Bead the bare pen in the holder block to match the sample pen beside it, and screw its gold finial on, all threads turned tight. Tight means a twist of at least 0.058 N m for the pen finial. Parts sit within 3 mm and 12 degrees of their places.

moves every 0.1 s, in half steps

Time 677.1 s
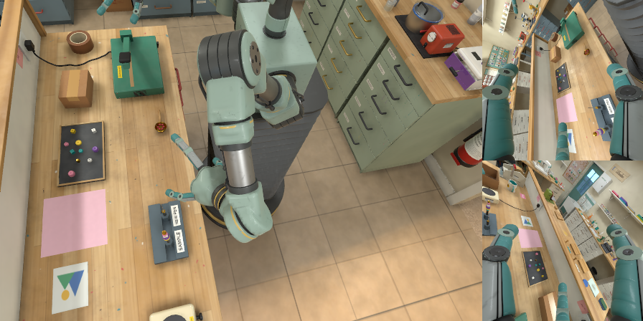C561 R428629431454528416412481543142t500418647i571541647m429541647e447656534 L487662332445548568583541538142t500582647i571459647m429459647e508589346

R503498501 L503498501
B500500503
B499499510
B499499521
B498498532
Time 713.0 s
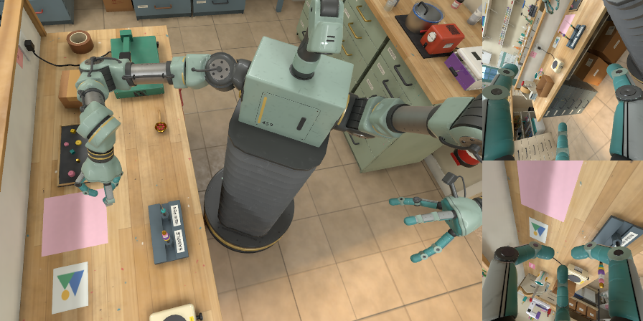C561 R427704326486592462599516501029t500478633i520512633m481511633e415675410 L619662299413548487510541591142t500582647i571459647m429459647e618589323

B498499490
B496496474
B493493455
B490491441
B488491434
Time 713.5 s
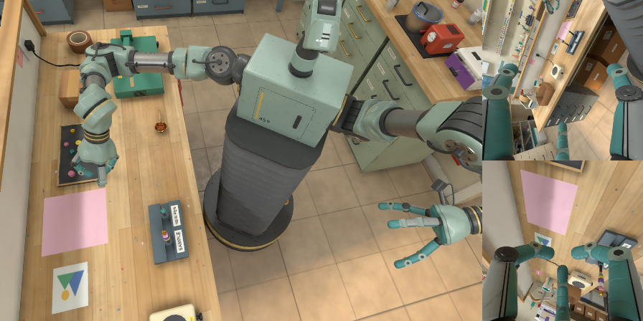C561 R420704339482592464598516493029t500478633i520512633m481511633e415675430 L609662296413548495517541590142t500582647i571459647m429459647e608589321

B488491433
B490492439
B492493450
B495495468
hold
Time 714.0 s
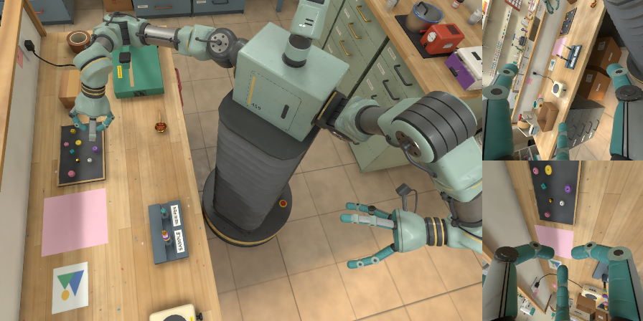C561 R407704378475591468595516472029t500478633i520512633m481511633e420675462 L582662296414549513536541584142t500582647i571459647m429459647e589589319

hold
hold
hold
hold
hold
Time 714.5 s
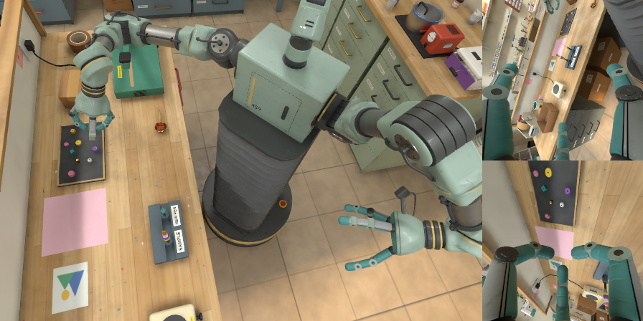C561 R407704378475592468595516472029t500478633i520512633m481511633e421675463 L582662295414548514536541584142t500582647i571459647m429459647e589589319

hold
hold
hold
R482498509
R459506520501500502500
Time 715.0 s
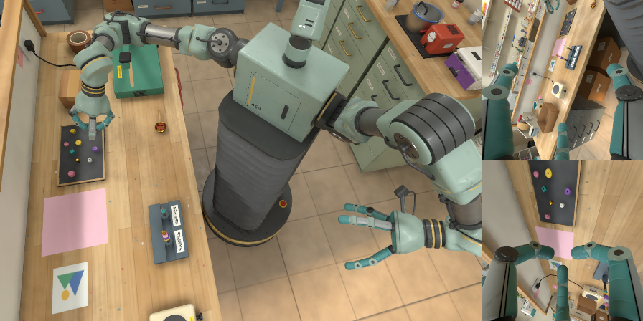C561 R406704378475592468595516472029t500478633i520512633m481511633e421675463 L582662295414548514536541584142t500582647i571459647m429459647e589589319

R426530536503500505500
R401560548503500510500
R392594557505500511500
R391618559507500510500
R403636556515498499500
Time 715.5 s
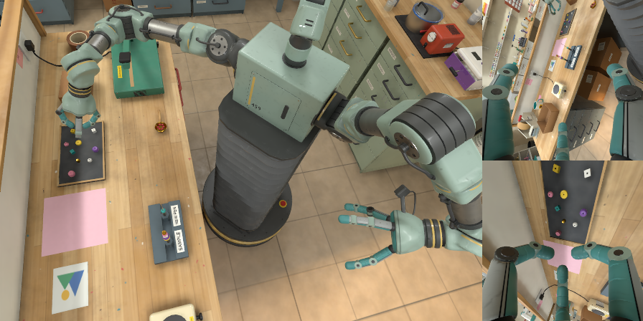C561 R389716386471591470594520472029t500478633i520512633m481511633e423674471 L582662295414548514536541584142t500582647i571459647m429459647e589589319

R412646552526498485500
R428640544538498468500
R442626532545498456500
R463600520541498456500
R478574510534498464500
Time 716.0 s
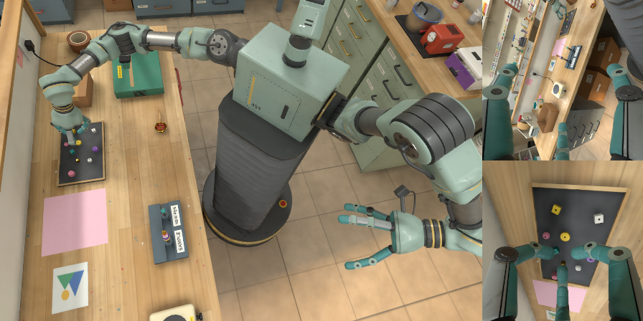C561 R375742395490599491597508477029t500478633i520512633m481511633e421684459 L582662295414549514536541584142t500582647i571459647m429459647e589589319

R494542505520498477500
R499518503
R504504503505500496500
hold
hold
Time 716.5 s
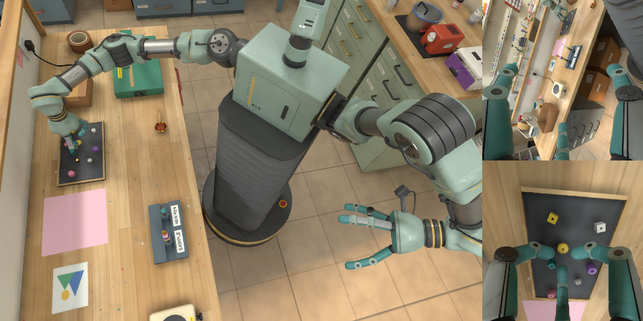C561 R374748396500600500598500478029t500478633i520512633m481511633e420686450 L582662296414548514536541584142t500582647i571459647m429459647e589589319

hold
R502508499
R503520501
R503530501
R504536503
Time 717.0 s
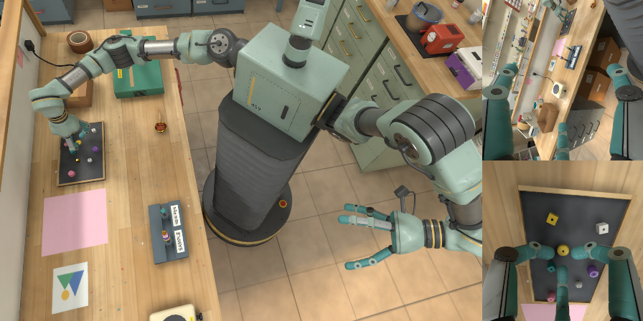C561 R374750396500600500598500478029t500478633i520512633m481511633e420687449 L582662295414548514536541584142t500582647i571459647m429459647e589589319

R503532501
R503528501
hold
R503508501
hold
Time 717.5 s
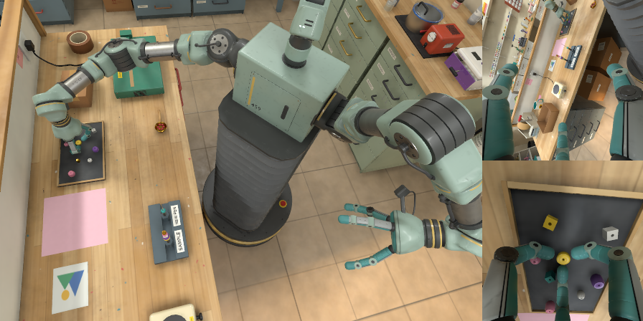C561 R374756396500600500598500478028t500478633i520512633m481511633e421689448 L582662295414548514536541584142t500582647i571459647m429459647e589589319

Rt500505500i496498500m504498500
hold
Rt500505500i496497500m504497500
Rt500504500i496497500m504497500
Rt500503500i496498500m504498500
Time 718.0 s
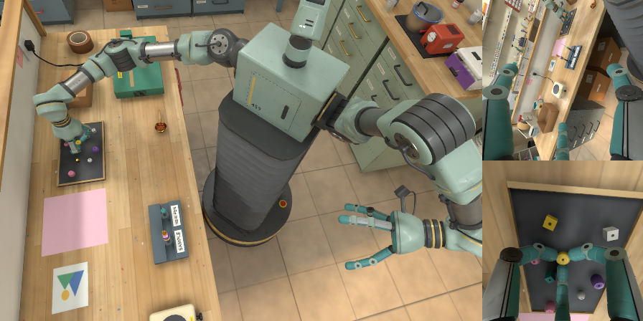C561 R374756396500600500598500478018t500483632i516509632m485508632e421690448 L582662295414548514536541584142t500582647i571459647m429459647e589589319

Rt500498500i500500501m501500500
Rt500500499i498499498m502499498
Rt500501498i497498497m503498497
Rt500503499i496498498m504498498
hold
Rm503499499
hold
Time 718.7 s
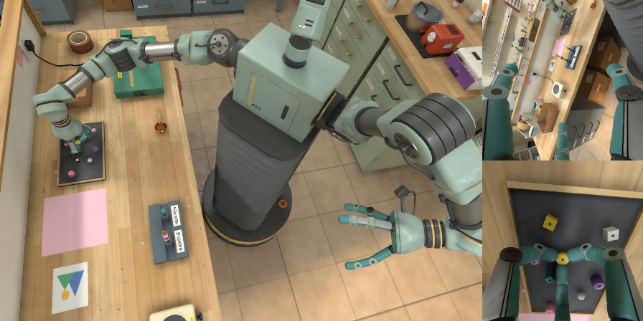C561 R374756396500600500598500478016t500484632i514508632m487507632e421690448 L582662295414548514536541584142t500582647i571459647m429459647e589589319

hold
R505478497499500503500
R509452491495498507500
R520414468485492519500
R535386443471486532500
R554378414462482541500
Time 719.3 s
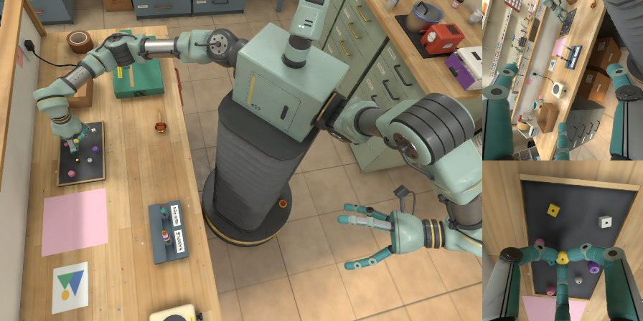C561 R375749393495600496598504480016t500484632i515508632m487508632e421686453 L582662295414549514536541584142t500582647i571459647m429459647e589589319

R570380393455480544500
R585392377459478535500
R594404368465478524500
R604416365477478511500
R611424366486478502500
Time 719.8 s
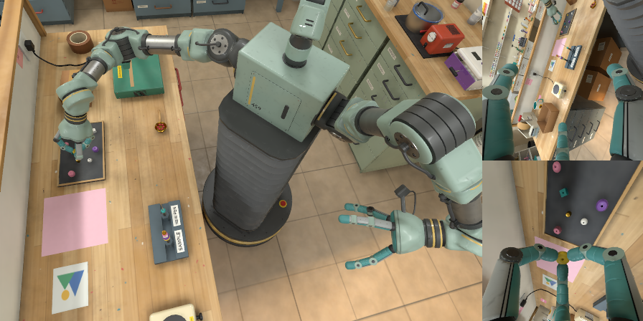C561 R390727369474591468597524490016t500484632i515508632m487508632e421685455 L582662295414548514536541584142t500582647i571459647m429459647e589589319

R622432372492476497500
R632438378495476494500
R641446387497476493500
R649452395498476492500
R658460404506476488500e503480369
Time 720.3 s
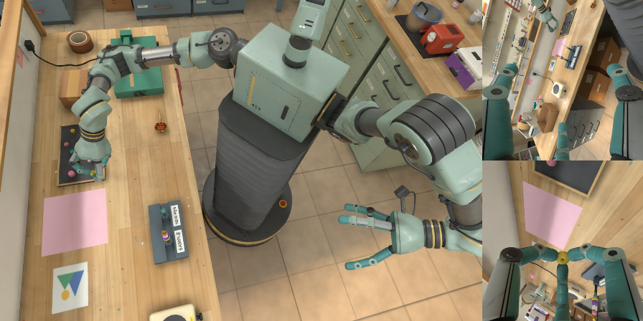C561 R411717347482591462598521502016t500484632i515508632m487508632e419686434 L582662295414548514536541584142t500582647i571459647m429459647e589589319

R664466412514476487500e509464358
R671474422531476485500e516438341
R673480430546478484500e534428322
R668488443556480486500e550428318
R655494454556482491500e562434330
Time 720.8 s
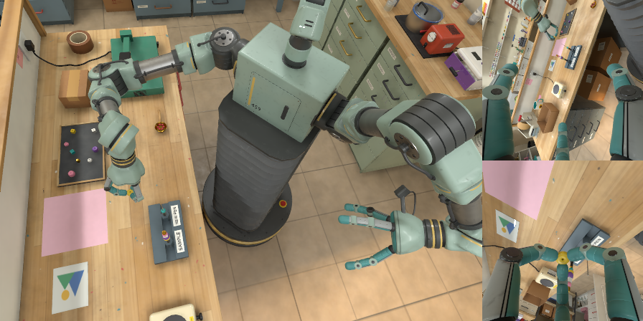C561 R442712331495597474598510520016t500484632i515508632m487508632e422676405 L582662295414548514536541584142t500582647i571459647m429459647e589589319

R627500469544484494500e558446367
R595502481532488498500e549456403
R558502492i497498498m502498499e532472442
hold
hold
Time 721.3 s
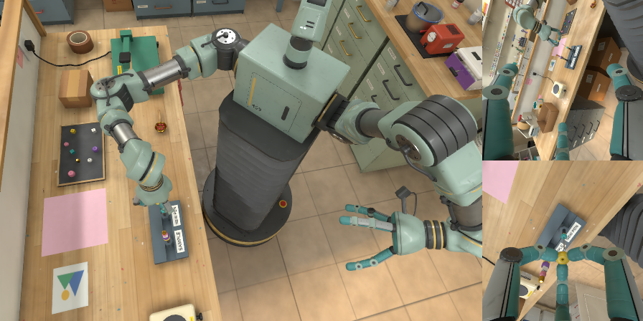C561 R464712326499600500596501529016t500484632i514508632m486507632e430668386 L583662295413548514536541584142t500582647i571459647m429459647e589589319

hold
hold
hold
hold
hold
R498498505
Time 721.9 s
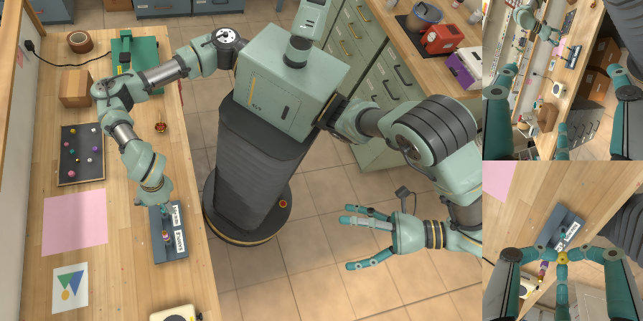C561 R464713326499600500596501529016t500484632i514508632m486507632e431668386 L583662295414548514536541584142t500582647i571459647m429459647e589589319

hold
hold
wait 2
R502500504
R502504504502500499500
R504508503
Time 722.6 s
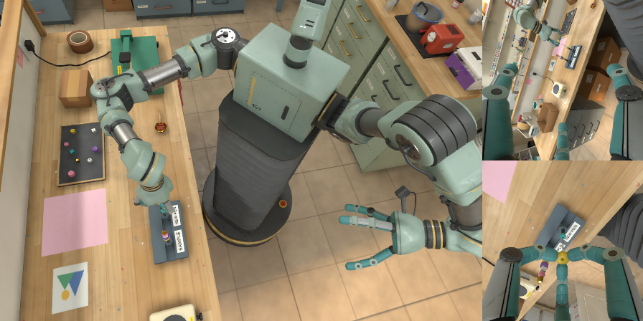C561 R464713326500600500596501529016t500484632i514508632m486507632e430668386 L583662295414548514536541584142t500582647i571459647m429459647e589589319

R503510501
R501512502
R501512502
R499512503
R499512503
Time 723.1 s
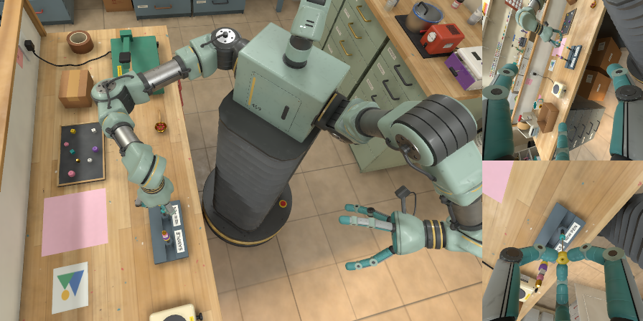C561 R464715326500600501596500529016t500484632i514508632m486507632e431670386 L583662295414548514536541584142t500582647i571459647m429459647e589589319

R500512504
R500512504
R500512504
R501512502
R501510502
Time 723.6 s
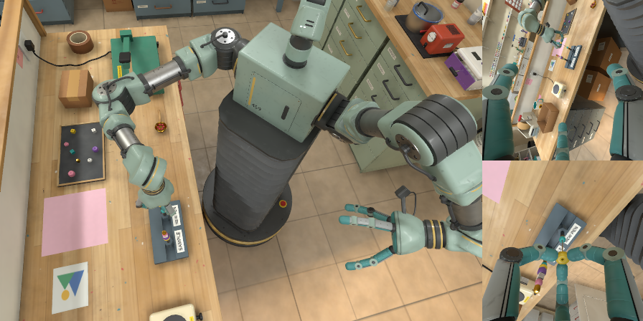C561 R464718326500600501596500529016t500484632i514508632m486507632e431672386 L583662295414548514536541584142t500582647i571459647m429459647e589589319

R501506502
hold
hold
hold
R500514504
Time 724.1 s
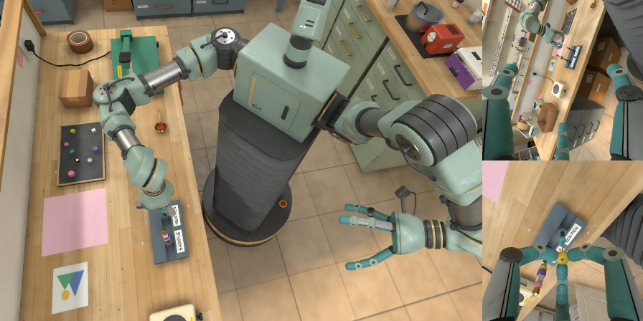C561 R464719326500600501596500529016t500484632i514508632m486507632e431672386 L583662295414548514536541584142t500582647i571459647m429459647e589589319

R500532504
R498550505
R497558504
R497556504i498497498m503499498
R499550503i498498499m502499499
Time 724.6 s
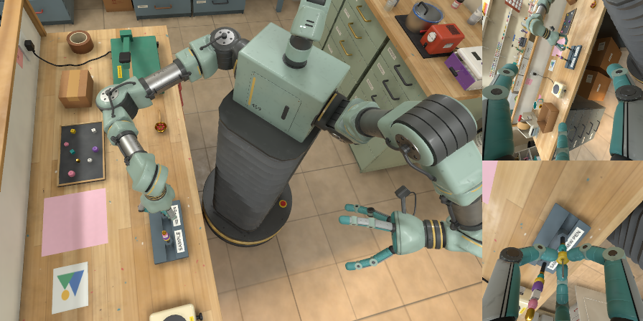C561 R464729326500600501596500529016t500484632i515507632m486507632e431678387 L582662295414548514536541584142t500582647i571459647m429459647e589589319

R499532503t500501500i499499500m501500500
Rt500499500i500501500m499500500
Rt500498500i502502500m498501500
R502500504t500498500m498501500
hold
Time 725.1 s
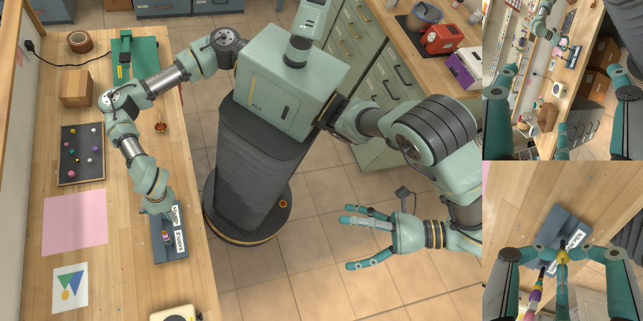C561 R464732326500600501596500529020t500482633i516509632m484508632e432681388 L583662295414548514536541584142t500582647i571459647m429459647e589589319

Rt500499500m498501500
Rm499501500
hold
hold
Rm500501500
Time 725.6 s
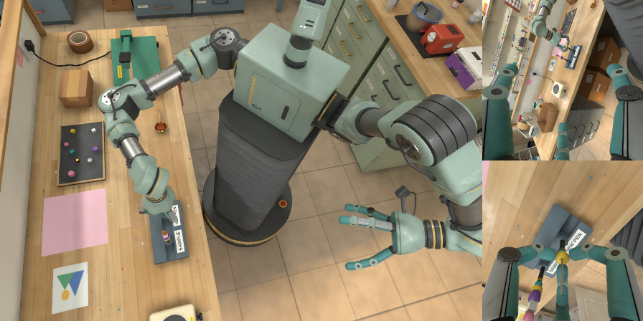C561 R464732326500600501596500529022t500481633i517509632m483509633e432681388 L583662295414548514536541584142t500582647i571459647m429459647e589589319

R499494503t500497500i503502500m497502500
R499474503
R499448503t500497500
R499420503498502501500
R497404504497504499500
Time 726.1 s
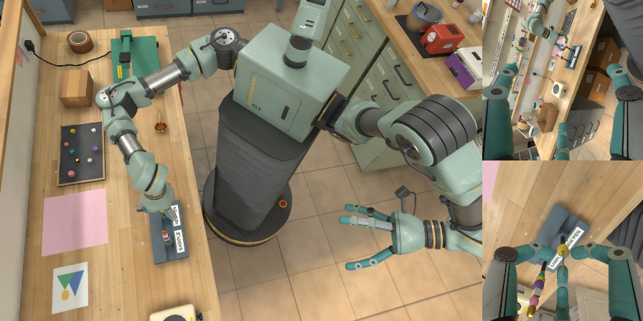C561 R464727326500600500596500529029t500478633i520511632m481511633e431677387 L582662295414548514536541584142t500582647i571459647m429459647e589589319

R479410508491504500500
R454426516482504500500
R411452532464504504500e448504599
R370472548451504508500e436536649
R341496566443506514500e437554686
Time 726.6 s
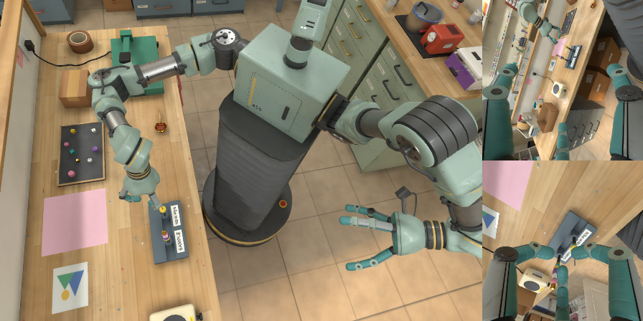C561 R451714329498598482596507526029t500477633i520511633m480511633e424672398 L583662295413548514536541584142t500582647i571459647m429459647e589589319

R330512580444506518500e451560702
R332526594459508520500e467544694
R341536603476508520500
R352544612492510520500
R362552620500510518500
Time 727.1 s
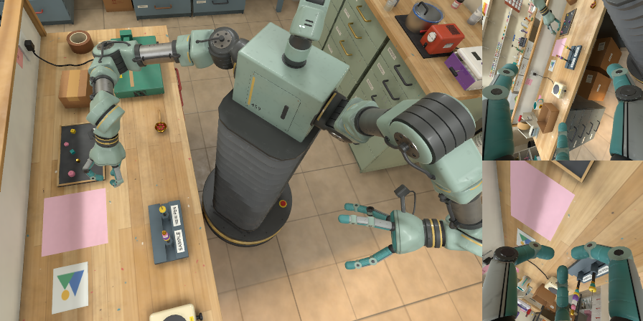C561 R420720347485591462596523518029t500477633i520511633m480511633e417680434 L582662295414548514536541584142t500582647i571459647m429459647e589589319

R374560630509510514500
R385568638517510507500
R396574644530508494500
R407582643542508482500
R423586635549506472500
